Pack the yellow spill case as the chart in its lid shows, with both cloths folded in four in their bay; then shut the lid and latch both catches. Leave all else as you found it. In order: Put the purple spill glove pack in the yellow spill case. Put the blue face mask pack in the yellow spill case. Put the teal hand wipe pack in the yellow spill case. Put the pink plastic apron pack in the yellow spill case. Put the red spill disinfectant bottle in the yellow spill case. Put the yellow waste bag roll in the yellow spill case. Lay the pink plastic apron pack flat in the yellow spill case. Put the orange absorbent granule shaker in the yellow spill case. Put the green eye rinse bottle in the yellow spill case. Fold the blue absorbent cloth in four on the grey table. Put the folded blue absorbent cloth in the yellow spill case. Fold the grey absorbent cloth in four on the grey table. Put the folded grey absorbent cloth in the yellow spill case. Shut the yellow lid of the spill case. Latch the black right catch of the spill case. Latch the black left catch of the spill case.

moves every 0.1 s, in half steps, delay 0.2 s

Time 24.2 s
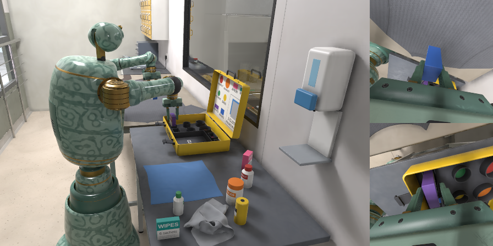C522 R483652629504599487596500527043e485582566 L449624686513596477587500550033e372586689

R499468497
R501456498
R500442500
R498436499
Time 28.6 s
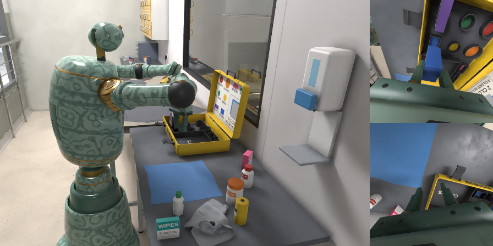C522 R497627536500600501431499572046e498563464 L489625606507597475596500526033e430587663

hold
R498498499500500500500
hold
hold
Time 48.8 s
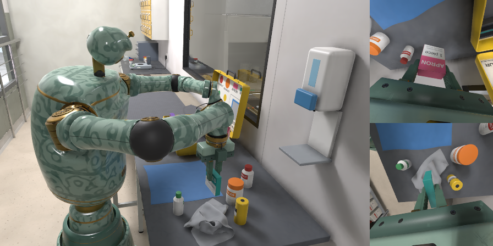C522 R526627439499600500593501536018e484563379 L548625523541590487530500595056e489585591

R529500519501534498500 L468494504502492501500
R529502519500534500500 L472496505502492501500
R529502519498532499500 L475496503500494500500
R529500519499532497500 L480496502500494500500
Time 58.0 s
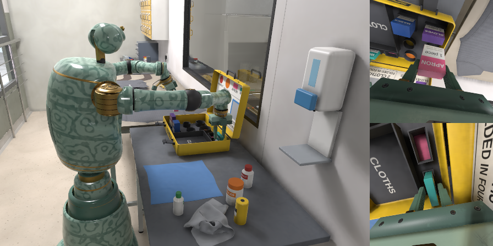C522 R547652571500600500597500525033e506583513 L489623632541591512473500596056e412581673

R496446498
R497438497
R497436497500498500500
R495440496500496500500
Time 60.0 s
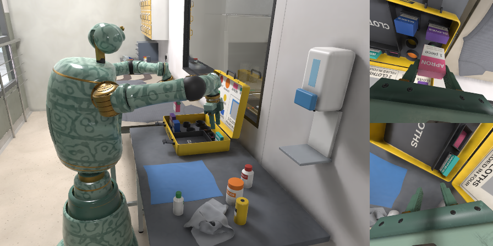C522 R539628551516599501550491586049e508562483 L492623630540591512473500596056e415581672

R487494473496470494500 L550498458
R487496473496468494504 L550498458
R487496473498468495500 L549498460
R487494473498468495500 L550500458
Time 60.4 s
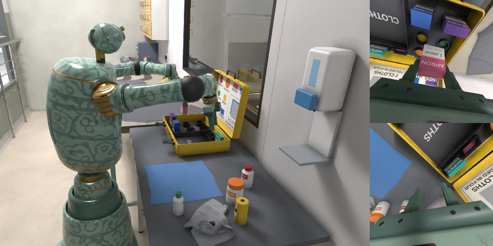C522 R536627546521598504527490596053e506561475 L503623621540591512472499596056e427581665

R487494473496470494500 L550500458
R487496473496468494504 L550498458501502498500
R486496472498468495500 L549498460
R486494472499468493500 L550498458
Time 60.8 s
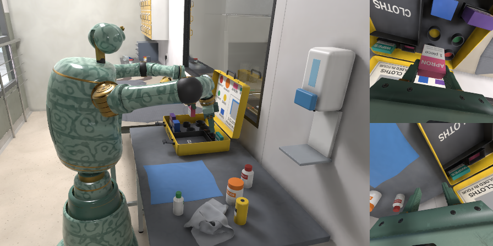C522 R534626540524597508503492600057e504560467 L515623612540591512473499596056e438581655

R487494475497470492500 L550498458
R487496475496470494505 L549498460
R487494473498468495500 L551498461
R486494472498468495500 L549500460
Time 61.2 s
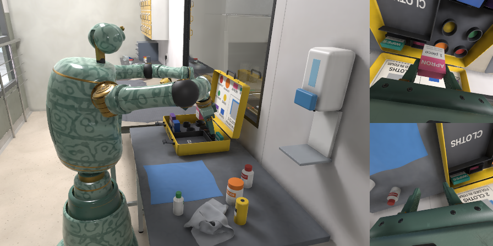C522 R531625534527596512478494597062e501560459 L526623603540591512473499596056e447581644

R486496472496468494500 L545506465
R487496475496470494503 L541512476
R488496478498472495500 L534516486
R491496481500478496500 L526518494
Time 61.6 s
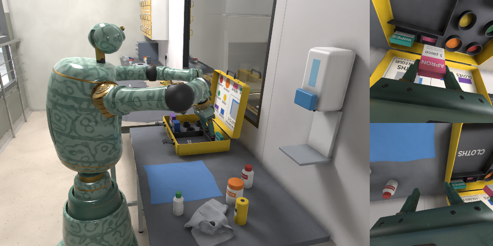C522 R529624528528595517455497589065e496561450 L536624595540591512473499596056e454581631

R493496486499484497500 L519514497
R494498493499490497500 L509510499
L504504500500502500500
R498498499 L500500500
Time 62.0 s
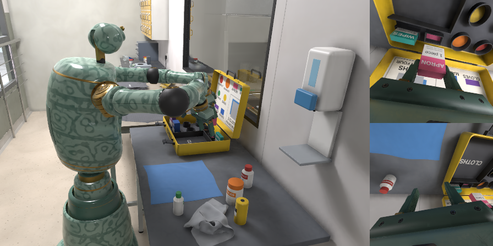C522 R527624524527594521442499581065e493563444 L542628594541591512473500596056e457583624

hold
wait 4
L499498502
hold
hold
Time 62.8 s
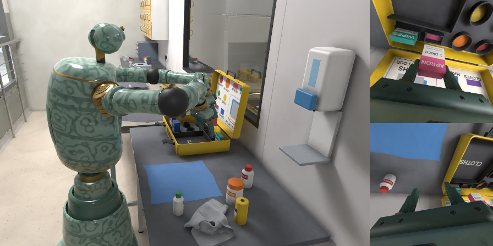C522 R527624524528594521441499581065e492563443 L542628594541591511474500597056e457584623

hold
L498506499
L499514497
L500526496498498499500
L500532496
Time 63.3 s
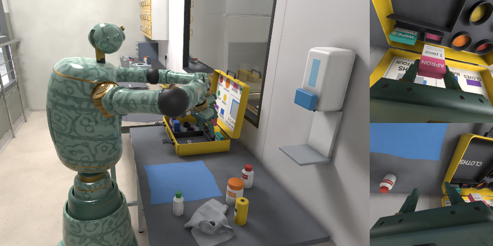C522 R527624524528594521441499581065e492563443 L542629594541591511474500597056e457584623

L499538497
L498538499
L500532500
L498526499
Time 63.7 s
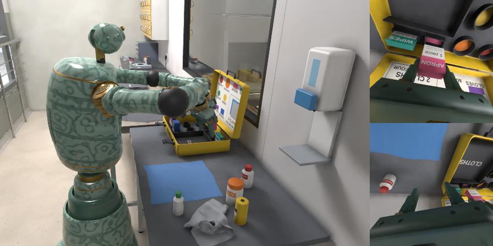C522 R527624524528594521441499581065e492563443 L542636593541591511473500596056e457588622

L498516499
L498510499
L500504500
hold
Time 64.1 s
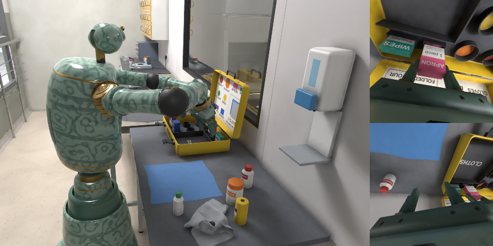C522 R527624524528594521441499581065e492563443 L542642593541591511473500596056e456591622

hold
hold
L498500499
L498504499
L500510500
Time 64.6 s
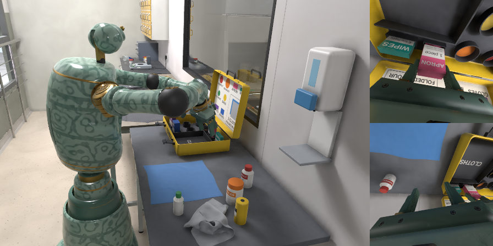C522 R527624524528594521441499581065e492563443 L543643593541591511473501596056e457591621

L499514502
L498516499
L498522499502500501500
L500530500
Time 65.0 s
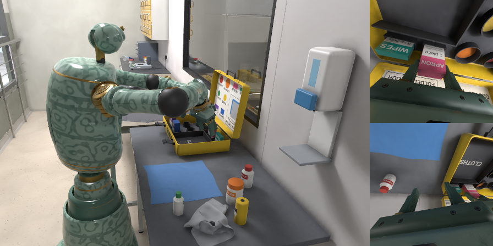C522 R527624524528594521441499581065e492563443 L543645593541591511473500596056e456592621

L499532502
L497528501
L497520501
hold
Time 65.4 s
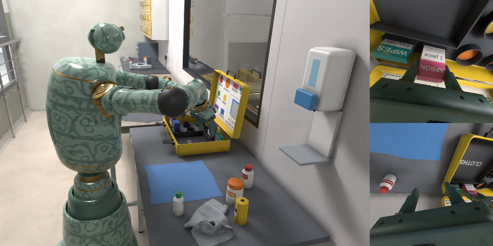C522 R527624524528594521441499581065e492563443 L543648593541590512473500596056e456594620

L497514501
hold
hold
L497512501502502501513
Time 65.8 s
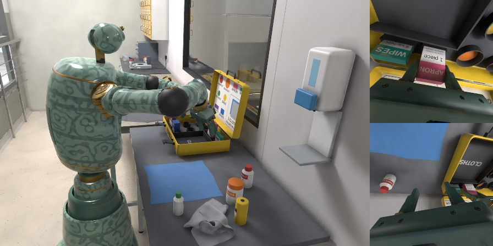C522 R527624524528594521441499581065e492563443 L543648593541590511473500596056e456594620

hold
hold
hold
hold
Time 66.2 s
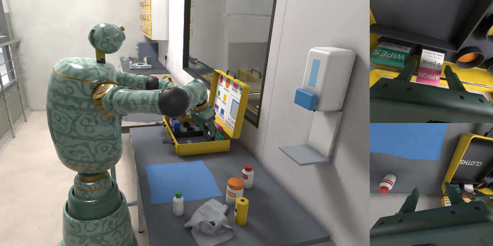C522 R527624524528594521441499581065e492563443 L543650593541591511474500596069e456595620

hold
hold
hold
hold
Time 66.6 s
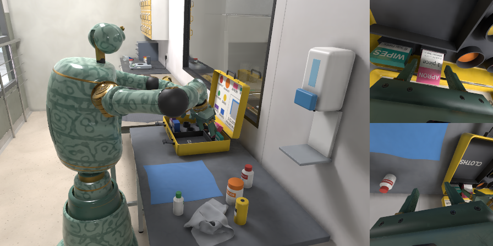C522 R527624524528594521441499581065e492563443 L543650593541591511474500596069e456595620

L496494498
L496486498
L493474497
L489462495
L486452496
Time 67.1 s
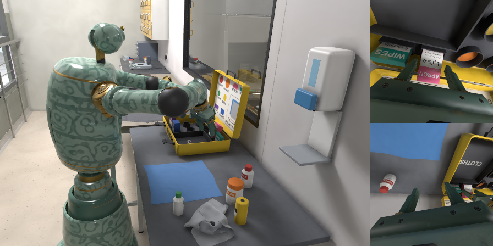C522 R527624524528594521441499581065e492563443 L542649593541590512474499596069e456595621

L484444497
L478444501e498466525
L472450510499498502503
L458462523
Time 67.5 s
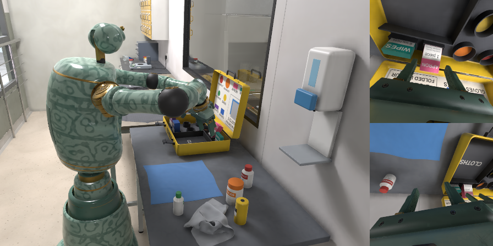C522 R527624524528594521441499581065e492563443 L540639592541590512474500597069e456590625

L444470535
L435476542
L433478546
L433480546499500502500
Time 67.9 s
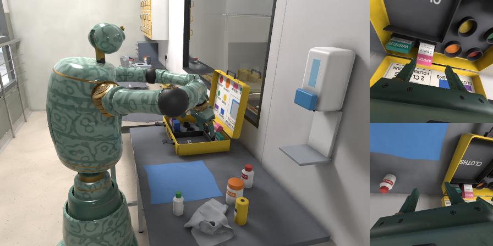C522 R527624524528594521441499581065e492563443 L531630597541590512473500596072e452585635

L436482545499500502503
L443484539
L452486532
L465488520
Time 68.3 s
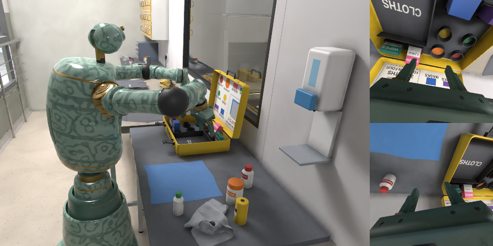C522 R527624524528594521441499581065e492563443 L517626606541590511473500596073e442583650

L479492513
L491498507
L497500503499500502500
hold
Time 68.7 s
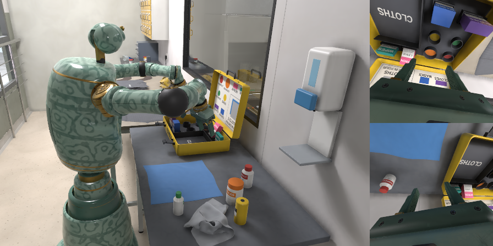C522 R527624524528594521441499581065e492563443 L509623611541590511473500596075e437581657

hold
hold
B501495494
B501485484
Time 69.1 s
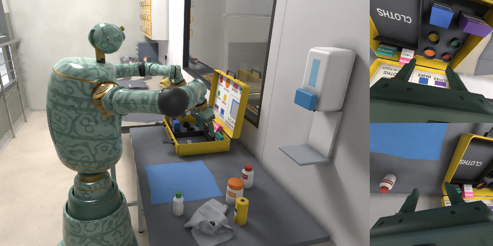C522 R527624524528594521441499581065e492563443 L509623612540591511473500596075e436581657

B502475472
B503466461
B503457452
B503450445
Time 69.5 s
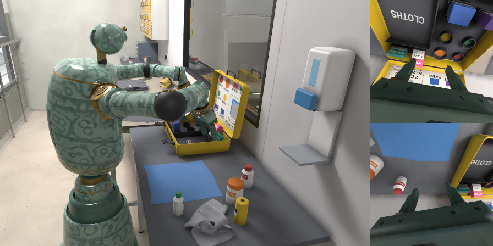C522 R529624509529594519446500584065e491563433 L517623597541591508479500598075e445581649

B504446440
B504442436
B503441434
B503441434
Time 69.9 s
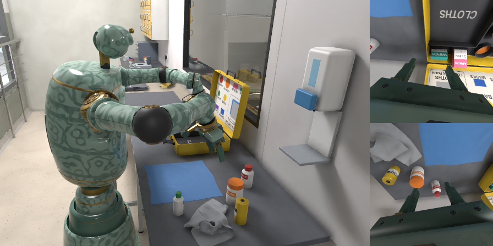C522 R532624465532594514462499592065e482563399 L535623554542591501496500600075e472581620

B503444438
B503449444
B503457452
B503464460
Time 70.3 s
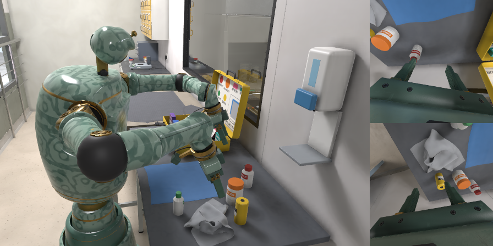C522 R526624415534594508480499598065e464563360 L546623503541591494516500599075e497581579

B502473470
B502484482
hold
hold
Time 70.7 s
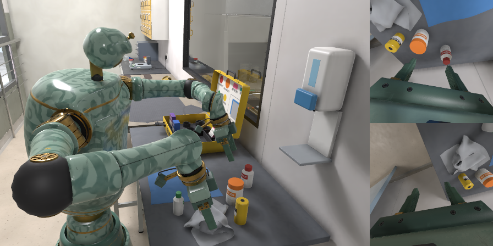C522 R519624390534594504490499599065e449563338 L548623475540591490526500597075e508581551

hold
hold
hold
hold
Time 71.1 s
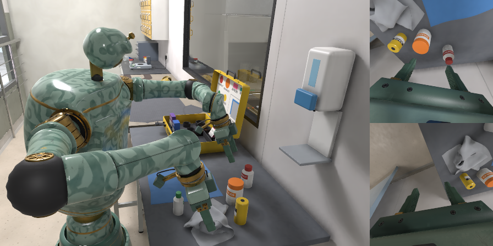C522 R518624388534594504491499600065e447563336 L548623473540591489527500596075e509581548

hold
hold
hold
R503500508 L501500503
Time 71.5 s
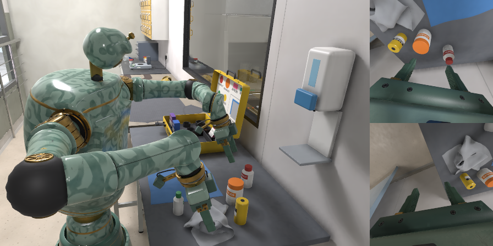C522 R519624388534594504491499600065e447563336 L548623473540591489527500596075e509581548

R507500518 L502502505
R517500533 L506504511
R524502547 L508508516
R531502561 L512510522
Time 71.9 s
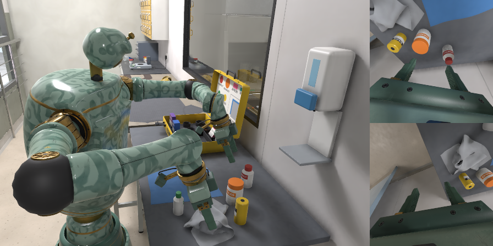C522 R520624391534594504491499600065e449562337 L549624473540591489527500596075e509581549

R535502571500498500500 L515512526500498500500
R538502575 L519516532
R538504575 L522520535
R538504575 L522520535
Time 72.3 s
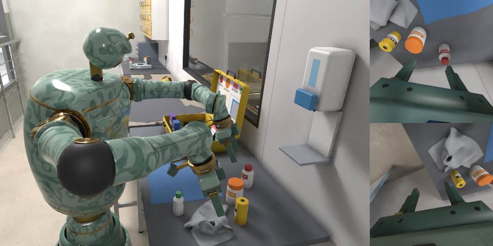C522 R526625403534594503491500600065e462560345 L551626477540591489526500596075e508583552

R538504575 L521518537501498498500
R537508572 L520516535
R538514570500498500504 L516514529
R536524563 L512510522
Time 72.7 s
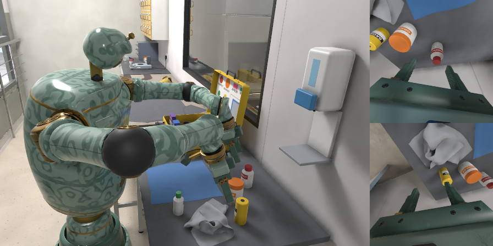C522 R535626421534594503490500600065e476559358 L557631486541591490525500597075e506586557

R533532555 L510508517500498500500
R525528539 L506504511
R516520524 L502502505
R507508509 L501500503
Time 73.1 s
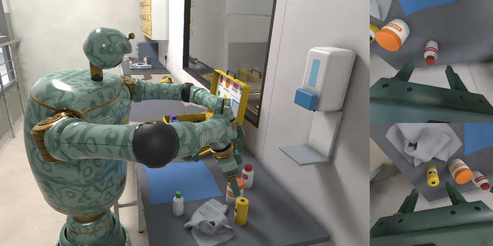C522 R543632434533594503490500599069e487562371 L560633491541591490524500597075e505588560

R502502501
hold
hold
hold
hold
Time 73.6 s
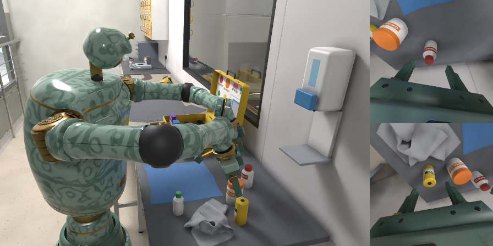C522 R545634436534594504490500599069e489564375 L560633491541591490524500597075e504588561

hold
L497500497
hold
L498498499
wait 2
R506516496 L506516496498500499500
R512534492 L514536493
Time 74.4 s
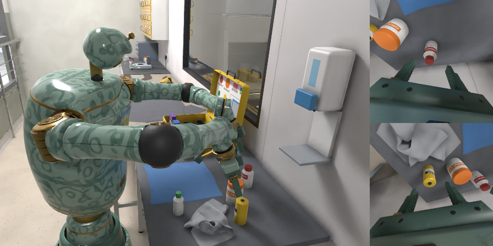C522 R545634436534594504490500599069e489564375 L560633491541591490524500597075e504588560

R516544494 L519552491
R517546496499500497500 L524556490
R516544498 L523554492
R515540500 L519550495
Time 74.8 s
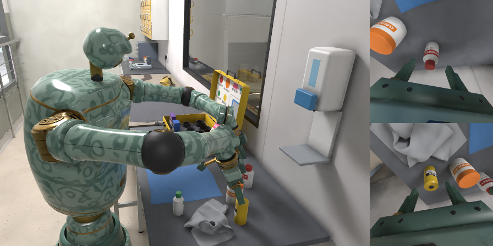C522 R547640435533594504490500599069e490568375 L563640489541591490524500597075e505592558

R513534501 L517542496
R510528502 L517534496
R506520500 L510524498
R504510500 L505512498
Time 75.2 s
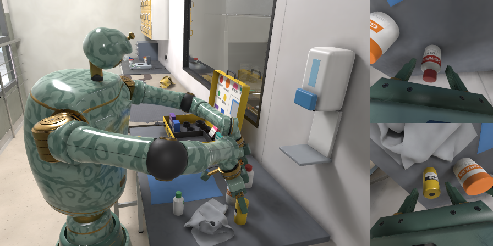C522 R551650435534594503490500599069e491573378 L568653488541591489524500597075e505598554

hold
L500500500
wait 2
R498498499500500500494 L498500499500500500494
hold
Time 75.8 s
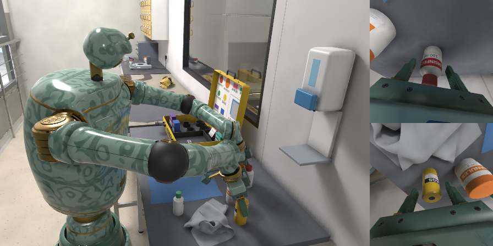C522 R552653435535594503490500599069e492575379 L569655488541591489524500597075e505600552

R497498501500500500494 L499498502500500500494
hold
R500500500500500500494 L500498500500500500494
R500500500
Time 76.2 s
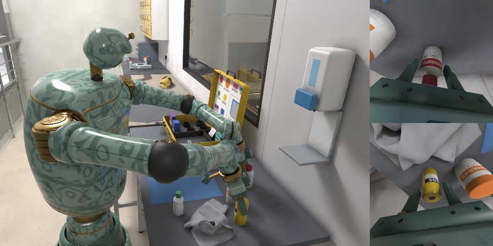C522 R552652435535594503490500599056e492575379 L569655488541591489524500597063e505600552

R500500500500500500494 L498498499500500500494
hold
R497498501500500500494 L499498502501500498494
L500500500
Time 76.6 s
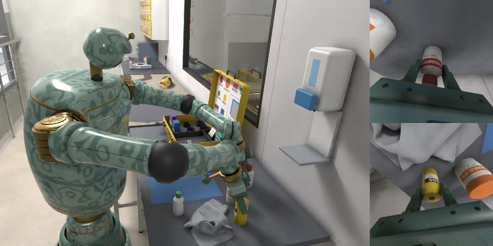C522 R552653435534594503490500599044e492576379 L569655488541591489524500597051e505600552

R498498499500500500494 L498500499500500500494
hold
R500498500
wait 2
R498492499 L500496500
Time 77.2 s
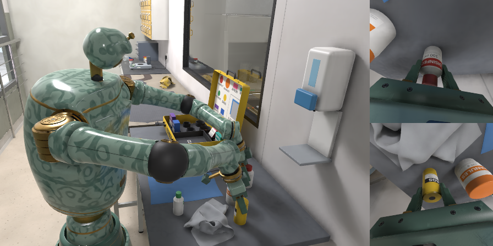C522 R552653435534594503490500599041e492575379 L569655488541591490524500597048e505600552

R498484499 L500492500
R500470500 L498482499
R499458502 L496474500
R497446501 L496466500
R498440499 L496460498
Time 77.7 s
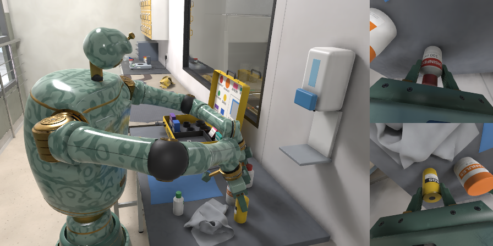C522 R552649435534594503490500599041e492573378 L569654487541591490524500597048e505600552

R498436499 L496456498
R498436499 L496452498
R497436501 L496450498
R496438498 L496450500
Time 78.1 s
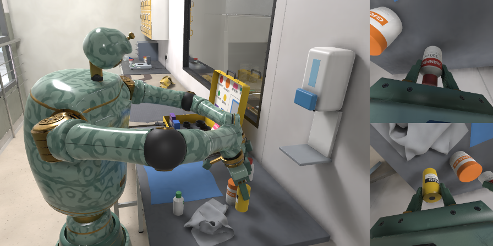C522 R552637435534594503490500599041e490566377 L569646487541591490524500597048e506596553

R483450489 L496450500
R464466476500498500500 L496450498
R447482465500496500500 L494452498
R434494455 L494452498
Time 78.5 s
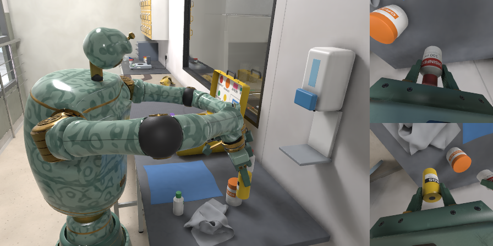C522 R550624434534594503490500599041e488559375 L568635487541590489524500597048e507591554

R429500453501496503500 L488458497
R429498453 L480466496
R429500453499496502500 L464480492
R431500453500496500500 L453494489500502500500
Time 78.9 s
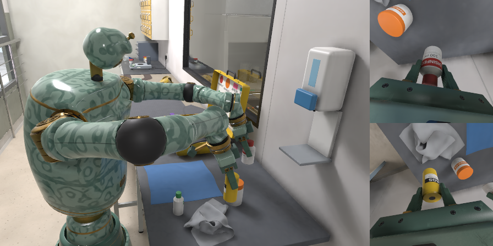C522 R537622425535594505487500599041e479556363 L566626487541590489525500597048e507586554

R439500459500496500500 L451500488
R447500465 L455502488499502502500
R464500476499498502500 L469502491
R478500486 L480500496
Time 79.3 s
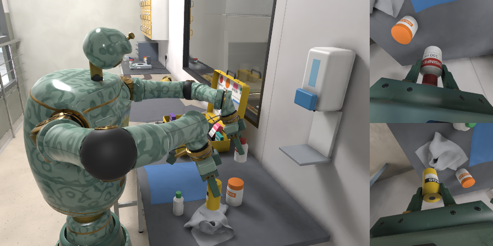C522 R523622415535594506484500599041e468557351 L558624485542590489525500597048e507584556

R490500494
hold
hold
hold
